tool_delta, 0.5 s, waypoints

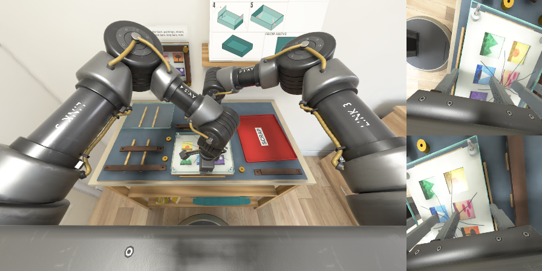R -3 532 399, -16 98 -13, 0 13 99, 71. L -3 533 257, -16 98 13, 0 -13 99, 71. Base. Head 0 53. Camera 597, 0 79 61, 100 0 0

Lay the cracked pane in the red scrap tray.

R507490463501500501499 L506509462498500501499 B501500500
